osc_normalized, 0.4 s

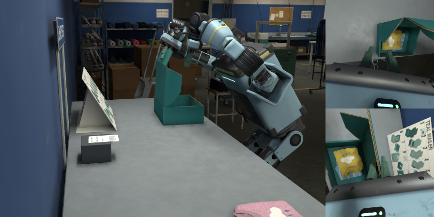R 558 16 332, 47 42 -78, 86 -1 51, 8. L 488 210 324, 20 -23 -95, -21 -96 19, 34. Base. Camera 965 1810 515, -21 -95 -24, -98 22 0

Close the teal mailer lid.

[-0.040, 0.005, -0.028, -0.007, -0.336, 0.003, 0.85, 0.000, 0.000, 0.000, 0.000, 0.000, 0.000, 0.38, 0.000, 0.000, 0.000]
